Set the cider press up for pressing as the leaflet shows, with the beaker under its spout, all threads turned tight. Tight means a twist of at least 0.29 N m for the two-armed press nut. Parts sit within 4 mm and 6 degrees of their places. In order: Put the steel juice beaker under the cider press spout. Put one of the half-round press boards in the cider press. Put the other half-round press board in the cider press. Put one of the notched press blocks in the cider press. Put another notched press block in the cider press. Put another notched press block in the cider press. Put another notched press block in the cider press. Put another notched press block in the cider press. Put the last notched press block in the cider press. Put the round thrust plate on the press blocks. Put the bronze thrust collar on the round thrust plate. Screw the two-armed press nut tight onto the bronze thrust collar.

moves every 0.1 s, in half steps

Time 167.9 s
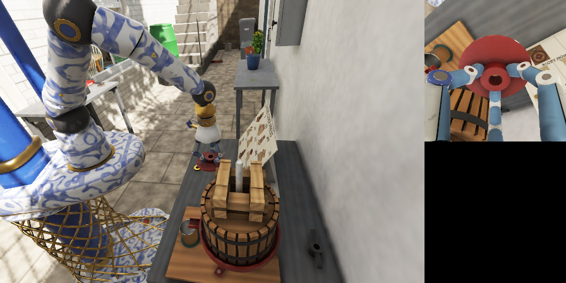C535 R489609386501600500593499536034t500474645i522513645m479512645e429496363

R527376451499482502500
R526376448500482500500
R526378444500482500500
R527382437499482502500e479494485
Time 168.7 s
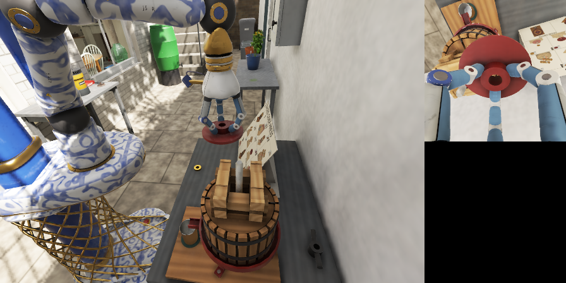C535 R501561358501600501581499559034t500474645i522513645m480512645e419493356

R533458403498488499500
R530490408498492499500
R526516421500494500500
R518534446
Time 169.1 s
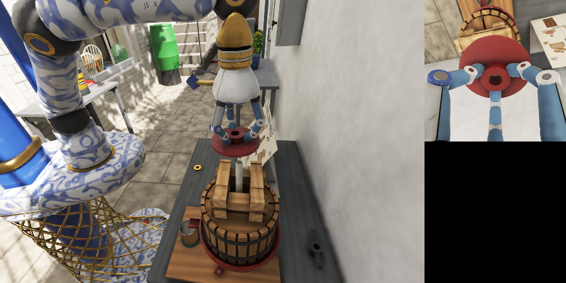C535 R508558339501600501577499564034t500474645i522513645m480512645e426501350

R510538471
R504524488
R500506496
R498498499498500499500
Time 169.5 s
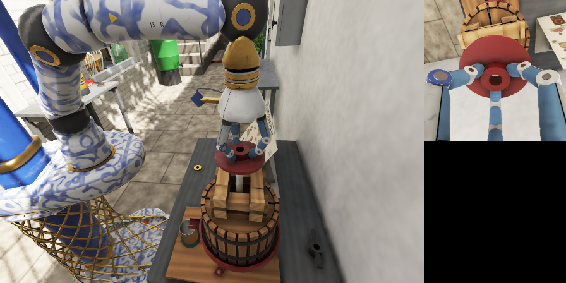C535 R509564335501600501576499565034t500474645i522513645m480512645e428503348

R499496502
R499496502
R499498502
R498502499
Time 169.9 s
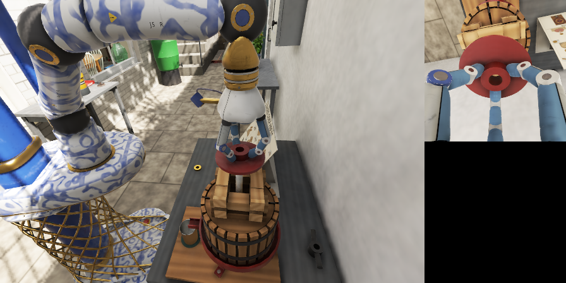C535 R509565335501600500576499565034t500474645i522513645m480512645e428503348

R500510500
R500516500
R499516502499500502500e500506491
R497516501
